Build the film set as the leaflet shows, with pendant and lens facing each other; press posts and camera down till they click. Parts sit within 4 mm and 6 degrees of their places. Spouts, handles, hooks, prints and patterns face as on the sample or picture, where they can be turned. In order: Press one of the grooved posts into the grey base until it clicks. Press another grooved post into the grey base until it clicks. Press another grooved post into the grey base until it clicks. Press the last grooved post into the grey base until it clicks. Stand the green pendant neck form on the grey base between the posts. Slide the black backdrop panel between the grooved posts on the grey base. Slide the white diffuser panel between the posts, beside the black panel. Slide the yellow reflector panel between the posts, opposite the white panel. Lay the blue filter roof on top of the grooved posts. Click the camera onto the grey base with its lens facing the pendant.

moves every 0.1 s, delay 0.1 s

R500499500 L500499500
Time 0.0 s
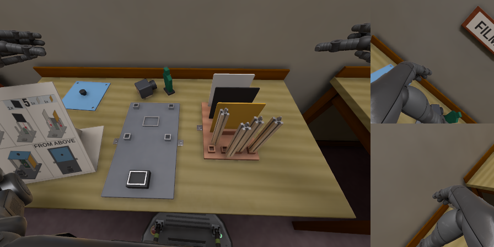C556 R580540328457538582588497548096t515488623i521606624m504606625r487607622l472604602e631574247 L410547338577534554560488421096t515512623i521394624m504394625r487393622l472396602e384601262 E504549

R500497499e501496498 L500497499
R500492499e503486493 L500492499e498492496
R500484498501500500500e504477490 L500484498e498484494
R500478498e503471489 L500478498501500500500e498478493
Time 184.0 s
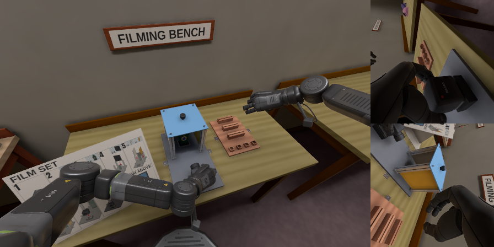C547 R573608372489579560401498485018t515530624i524563625m506564625r490540566l479539560e625555278 L515650318482577562404501471074t514501624i523411626m506411626r490460559l478460554e422606293 E498546

L478467494e481483506
L464466492r500500502l501501504e468479503
L456468489t500499500r500500502l500500502e459479496
L451471488r500500502e454479489
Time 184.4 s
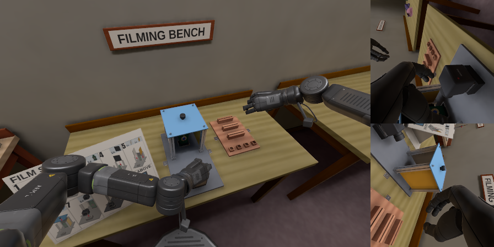C547 R572608372489579560401498485018t515530624i524563625m506564625r490540566l479539560e625555278 L502637315483577562404501471081t515502624i523406626m506406625r490460563l479461559e409599294 E498546

L452473488t500499500r500500502l500500501e454477486
L460478489r500500502
L471482492
L485490496
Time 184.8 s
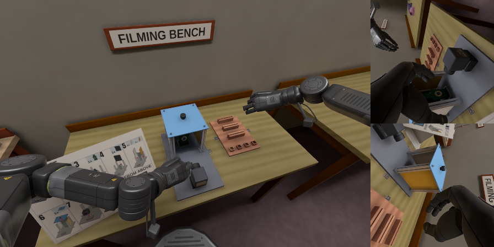C547 R573608372489579560401498485018t515530624i524563625m506564625r490540566l479539560e625555278 L486627311483577562404502471080t515501624i523406626m506406625r490460565l479461560e394590288 E498546

hold
hold
hold
hold
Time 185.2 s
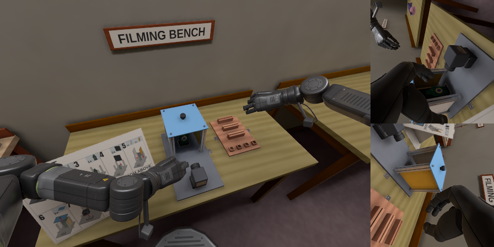C547 R573608372489579560401498485018t515530624i524563625m506564625r490540566l479539560e625555278 L485626311482577562404501471080t515501624i523406626m506406625r490460566l479461560e392589287 E498546

hold
L498500499
hold
hold
hold
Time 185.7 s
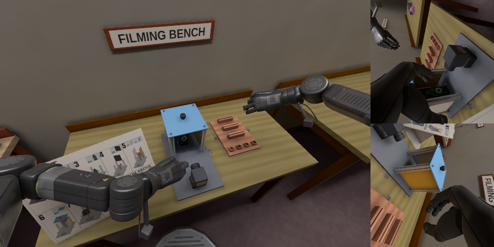C547 R573608372489579560401498485018t515530624i524563625m506564625r490540566l479539560e625555278 L485627311482577562404501471080t515501624i523406626m506406625r490460566l479461560e392589287 E498546

hold
hold
hold
hold
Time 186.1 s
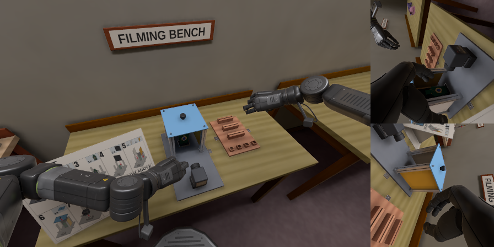C547 R573608372489579560401498485018t515530624i524563625m506564625r490540566l479539560e625555278 L485627311482577562404501471080t515501624i523406626m506406625r490460566l479461560e392589287 E498546

hold
hold
hold
hold
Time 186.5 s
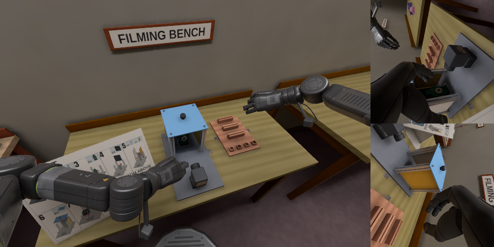C547 R573608372489579560401498485018t515530624i524563625m506564625r490540566l479539560e625555278 L485627311482577562404501471080t515501624i523406626m506406625r490460566l479461560e392589287 E498546

done
